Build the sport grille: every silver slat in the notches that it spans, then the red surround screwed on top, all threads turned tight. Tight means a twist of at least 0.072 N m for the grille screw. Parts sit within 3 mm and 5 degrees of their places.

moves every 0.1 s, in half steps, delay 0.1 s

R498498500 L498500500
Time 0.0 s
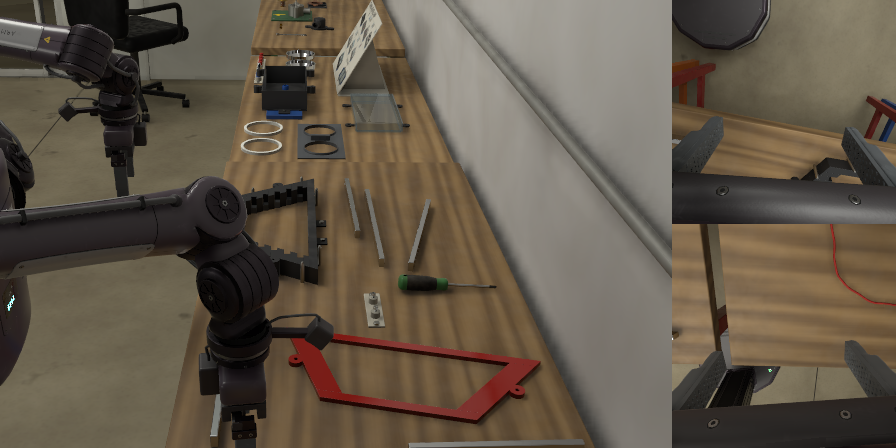C527 R475664424500600500515500401110e411583387 L406656585500600500485500599110e330583590

R498494500 L498494500
R498482500e502484502 L498482500e504482501
R498468500e502468500 L496468499e502466502
R496454499e502456502 L496454499e502456500
R496448499e499454504 L496448499e503454496
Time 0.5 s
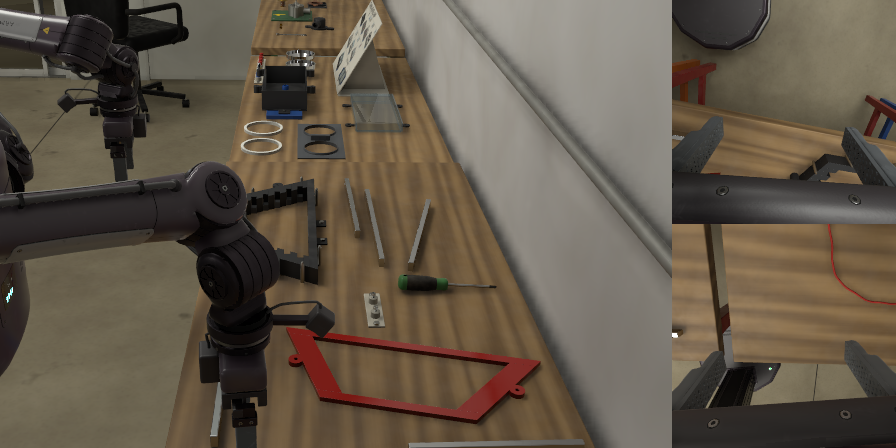C527 R476659424500600500515500401110e411579387 L406651585500600500485500599110e330579590

R498450500e501456504 L498452500e503454496
R498460500e504460503 L498460500e504458501
R498462500e504460501 L498460500e504460503
R498460500e502460500 L498460500e504460503
R498460500e502460500 L498460500e504460503
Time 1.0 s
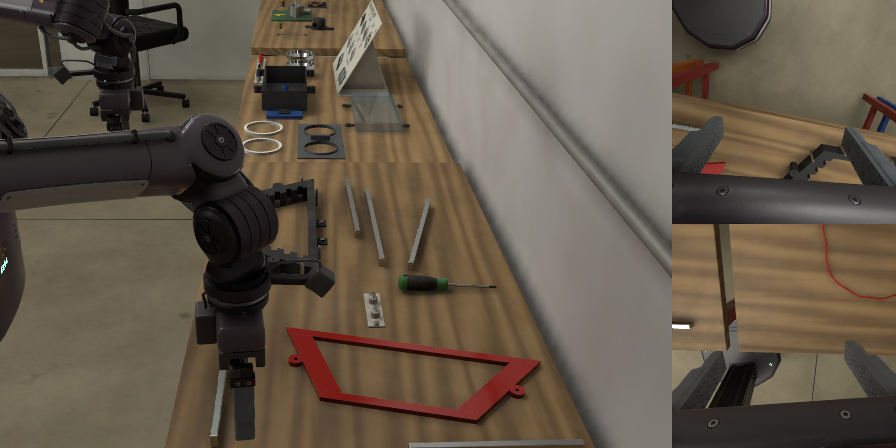C527 R475646424500600500515500401110e410567387 L406638585500600500485500599110e330567589

R498462500e504460501 L498462500e504460503
R498470498e504464499 L498470500e505462505
R498484498e504478499 L498484500e505476505
Le504492503
hold
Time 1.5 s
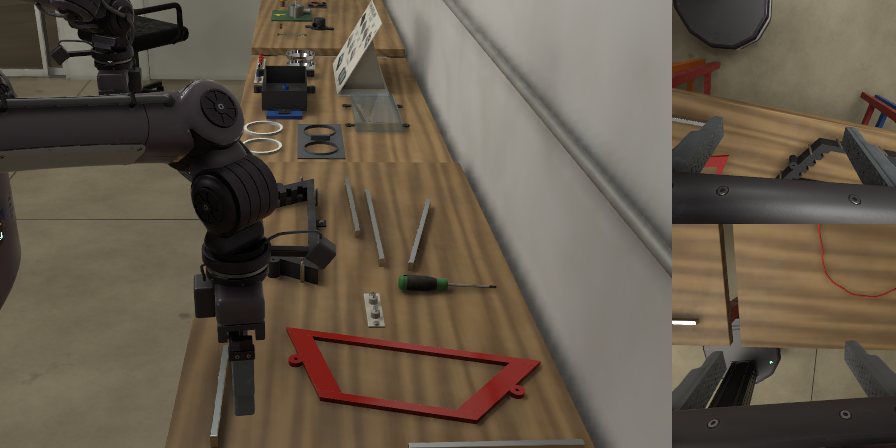C527 R475639424500600500515500401110e411558387 L406631585500600500485500599110e330558590

hold
R496496501
L496498499
R496498497
R497498493
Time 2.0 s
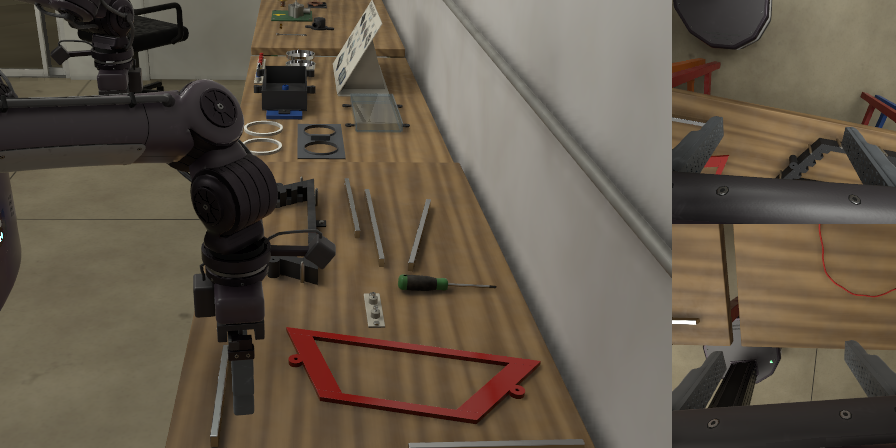C527 R475639424500600500515500401110e411558387 L406631585500600500485500599110e330558590

R498498487502502498500
R496500479504506499500
R494502470505506497500
R493502464507506497500e478510477
R492506460509508498500e475512474
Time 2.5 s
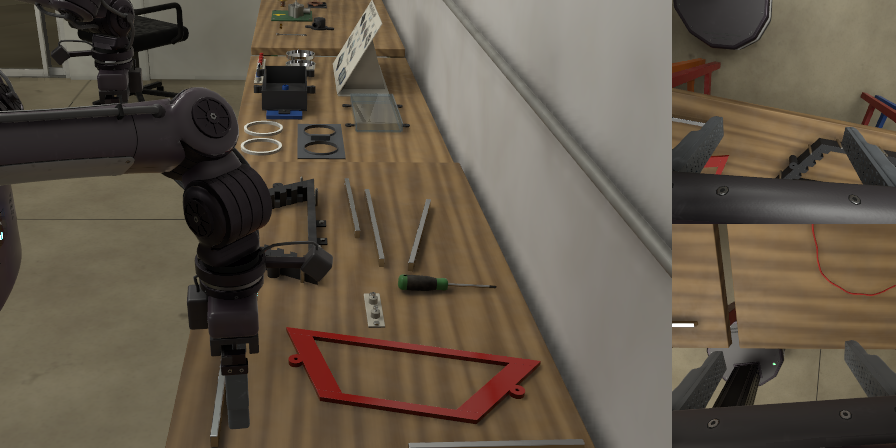C527 R475640419501600503512503401110e408560383 L406631585500600500485500599110e330558590

R488510457509510498500e474520468
R486516458511508498500e471530463
R483520462515508499500e469536461
R481528465516508499500e467544461
R479536471519506498500e469552461
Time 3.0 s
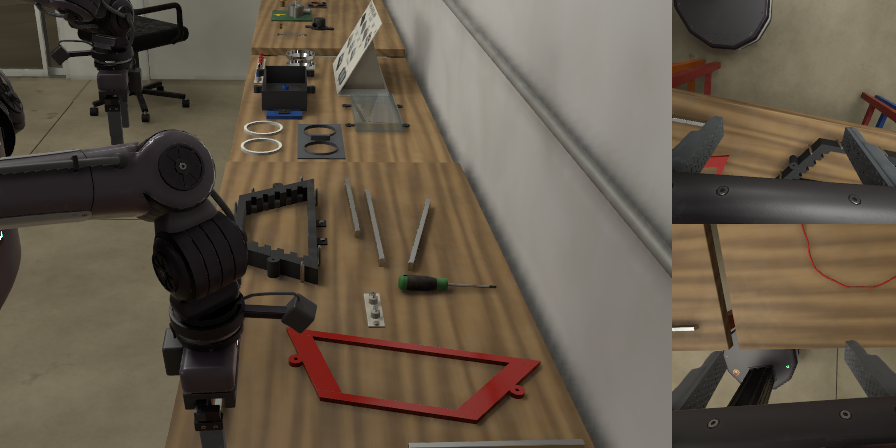C527 R472644408503599515504514401110e400567374 L406631585500600500485500599110e330558590

R479544483521504498500
R480548500522502500500
R484554517526498501500
R491556535529496500500
R497554553531494498500e504588480
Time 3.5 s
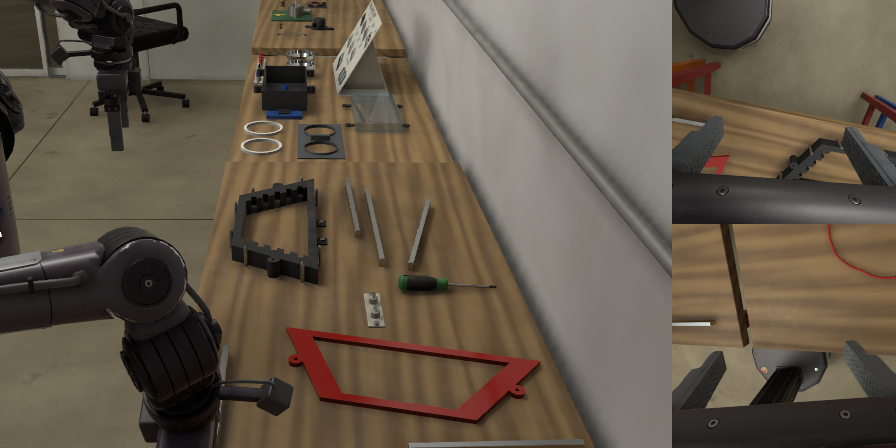C527 R467658407504593537502537407110e392585363 L406631584500600500485500599110e330558590

R502550572533492499500e515596487
R506544591533488497500
R508538610531484496500e540596506
R507532626531480496500e554592517
R506520642529474496500e567580530
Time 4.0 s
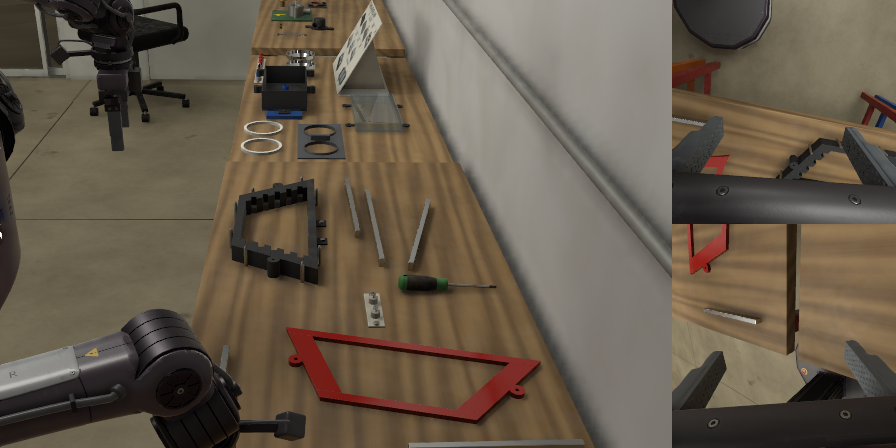C527 R469671431500577564513563424110e397611361 L406631584500600500485500599110e330558590

R498512649524470495500e575572542
R491502655520468492500e585558552
R480496657516464491500e586536558
R469492653512462490500e590520567
R460488645507458487500e591506576
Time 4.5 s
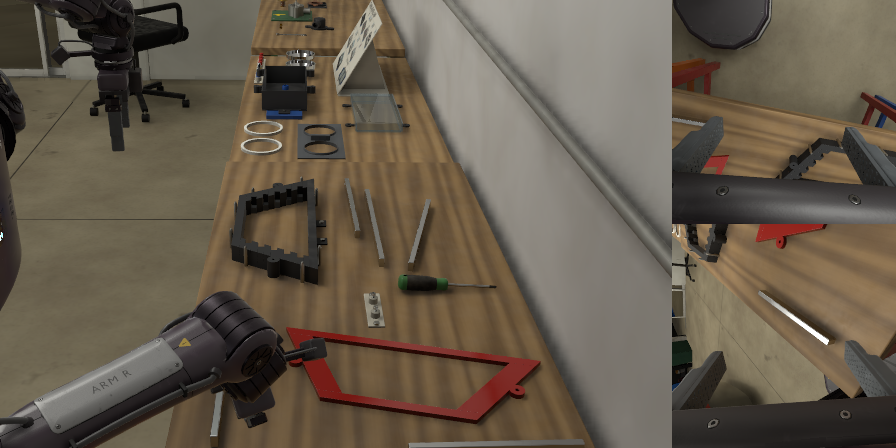C527 R468673474482564575538575446110e419628373 L406631584500600500485500599110e330558590

R451490633501458484500e588492581
R445494617498458481500e581476584
R443500601494458480500e572464586
R444508585490460478500e566452589
R448514567486462477500e555442589
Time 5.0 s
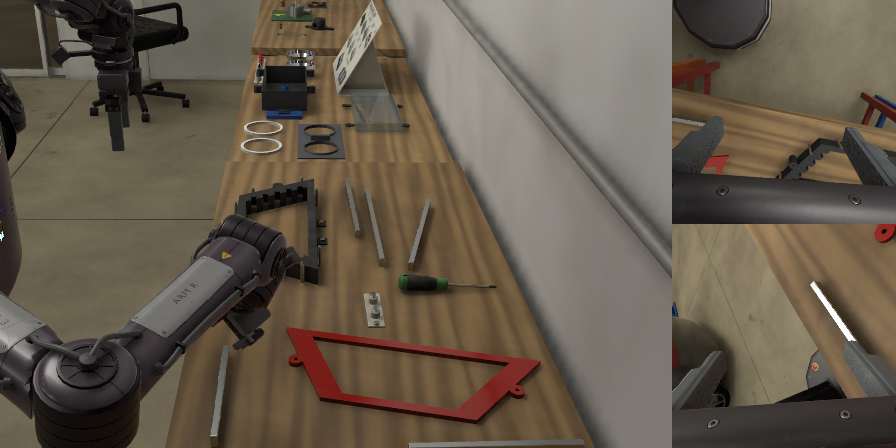C527 R454672507464569562568565467110e442624395 L406631585500600500485500599110e330558590

R456520548483464474500e544436586
R465526532481466472500e536436585
R476528518479470471500e522432580
R487530505479472473500e513430578
R498530498479474473500e506432573
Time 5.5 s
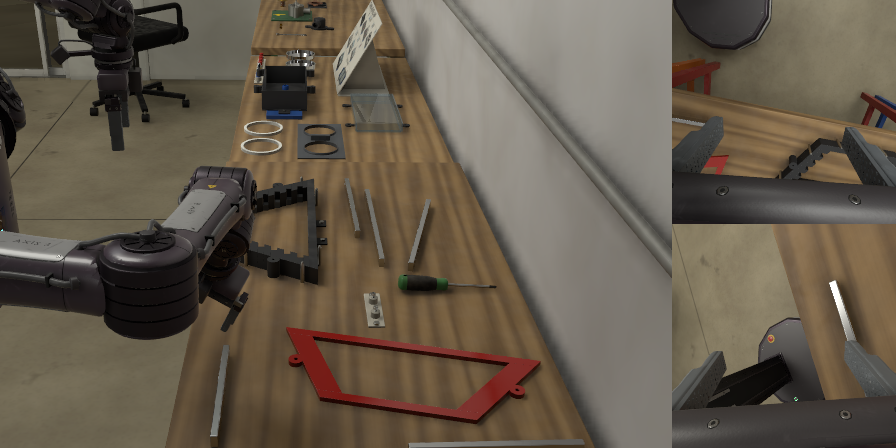C527 R445679518467587536590541483110e454607418 L406631585500600500485500599110e330557590

R508526489479478473500e499438567
R516522483479482473500e494444560
R520518480481484474500e489448555
R525514479482486476500e486452548
R525510479484488480500e485460542
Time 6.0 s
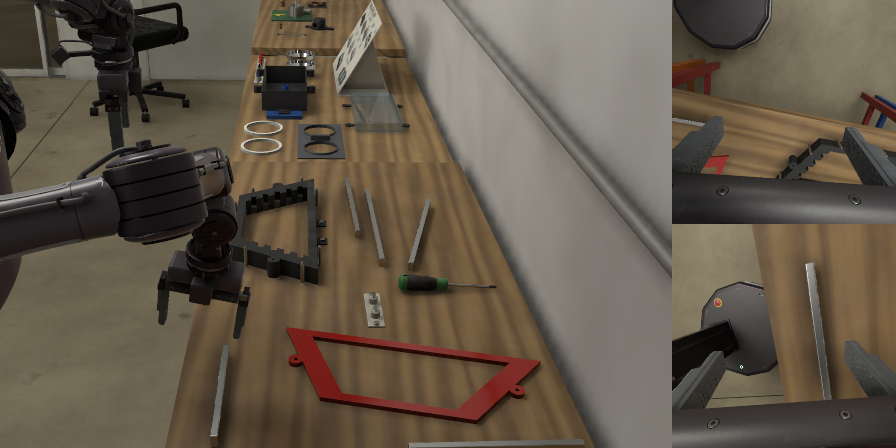C527 R449686515486598512599515496110e453590436 L406631585500600500485500599110e330558590

R524506480487490483500e487468536
R522502482489492485500e488474528
R517500485492494488500e489480522
R513500488495496493500e493488515
R506500493497498495500
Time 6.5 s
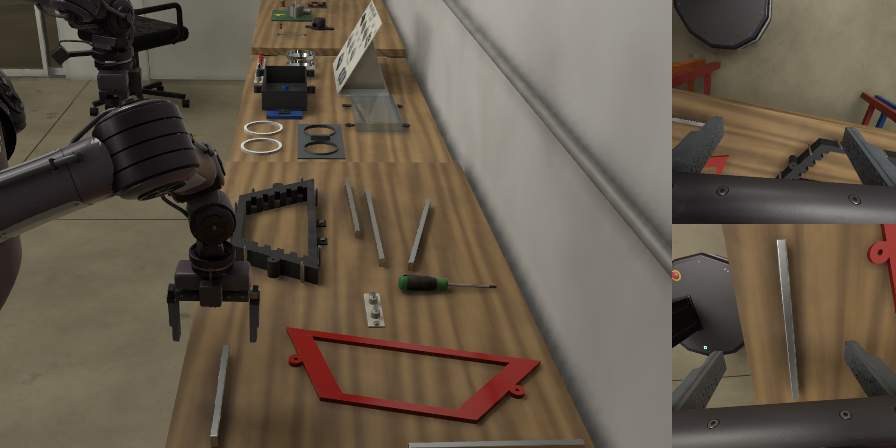C527 R455687511499600501600501503110e449581444 L406631585500600500485500599110e330558590

hold
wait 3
R497498495
R495498495
hold
R498498498
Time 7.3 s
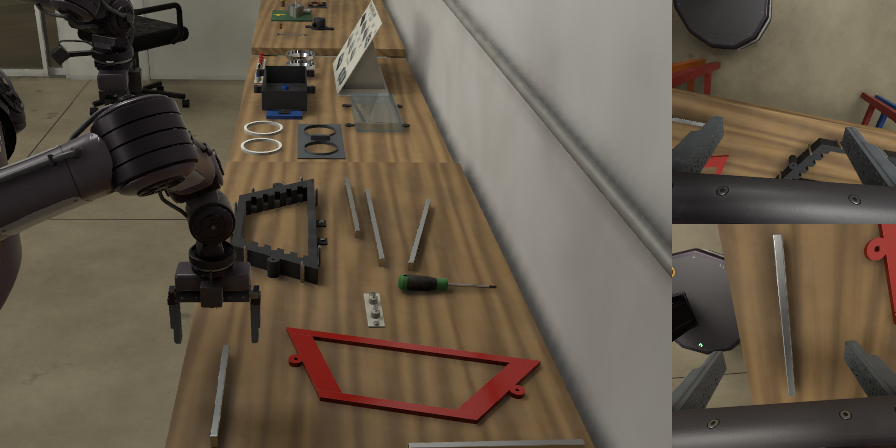C527 R455688510500600500600500504110e449580445 L406631585500600500485500599110e330558590

hold
hold
R499514496500500500460 L519498506500500498500
R501534496500500500460 L544498515
R503554495500500500460 L569500522501500496500
R503566495 L588500530499500496500
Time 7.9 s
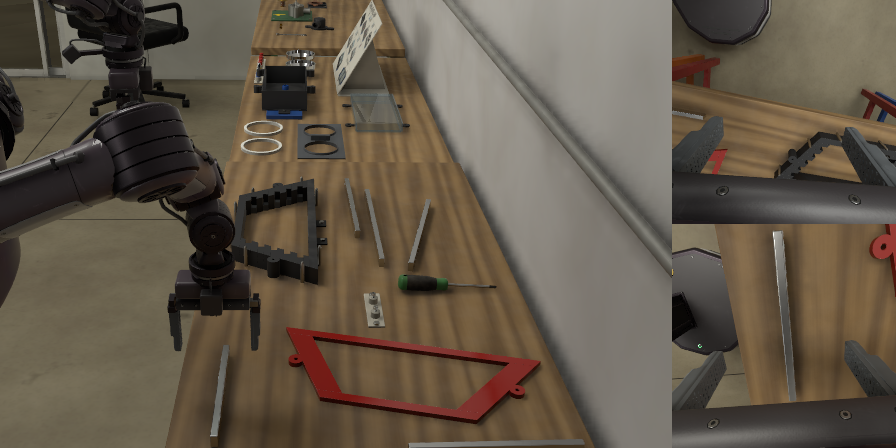C527 R456692510500600500600500504107e450582446 L413631587501600500485500599110e334556591

R501566494500500500460e506536520 L595498534499500496500
R499558496500498500460 L597498534501502494500
R498540498502500498460 L596504532502502492500e590502520
R496524497 L594514531500500492500e589512522
R496512497500500500500 L588534530499500494500e587524526
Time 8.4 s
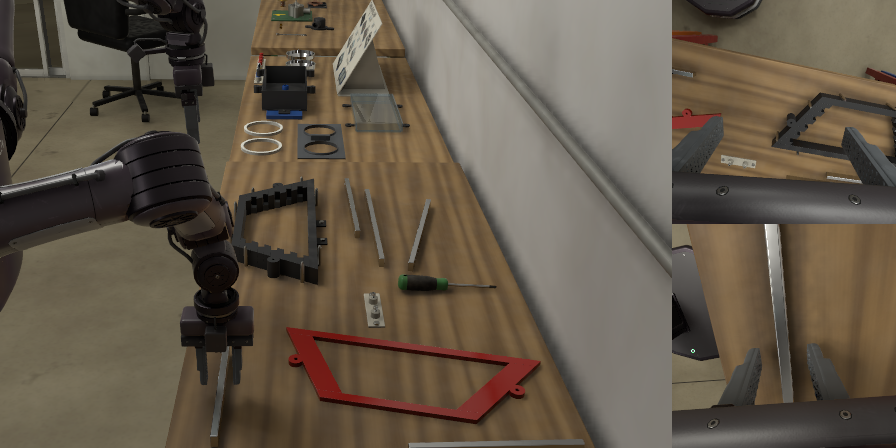C527 R456708509500600500600500504035e452592450 L440632597505600499486502599110e357552595

L580552527e583528523
L562570519501500496500e570528518
L543580511
L522572502
L509554498
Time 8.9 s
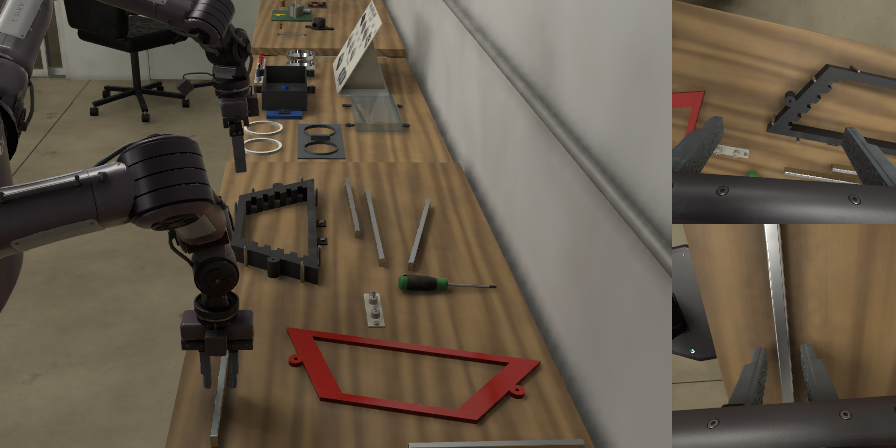C527 R456709509500600500600500504031e452593450 L458650603507600499486502599110e377559601

R498498498 L501526496
L498506498
hold
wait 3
L497496495
L495494495
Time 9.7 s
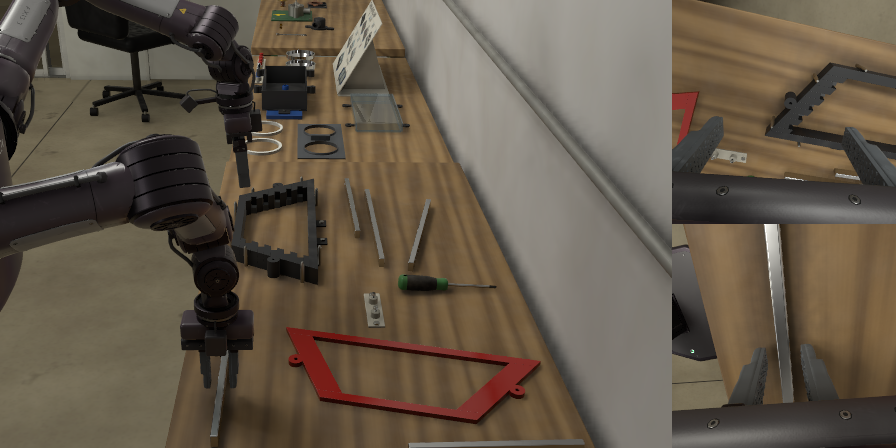C527 R456709509500600500600500504031e452593450 L459656603508600499486502599110e380562602

hold
hold
hold
R498508498
R498516498
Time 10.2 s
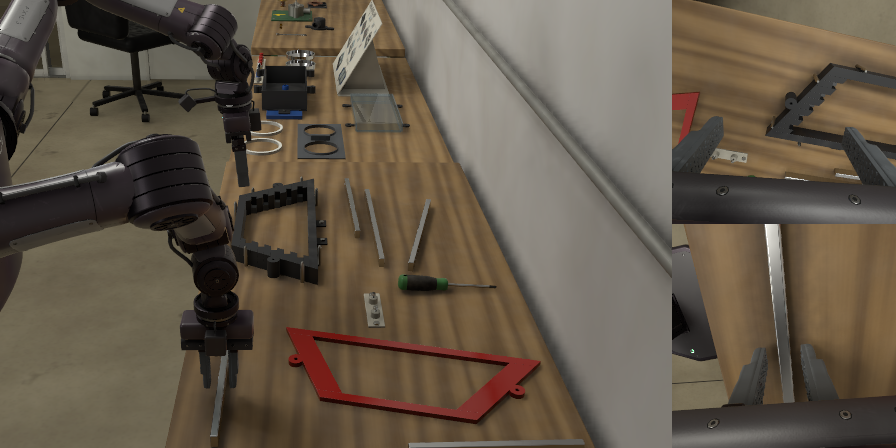C527 R456709509500600500600500504031e452593450 L458655603508600499486502599110e379562602

R498516498
R498510498
R498504498500500498500
hold
hold
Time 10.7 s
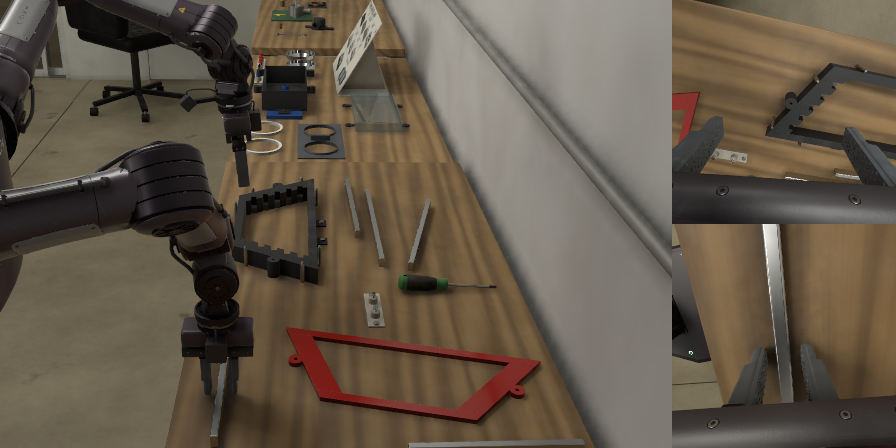C527 R456712509500600500600500504031e452595451 L458655603508600499486502599110e379562602

R498498498500500500470
hold
hold
hold
hold
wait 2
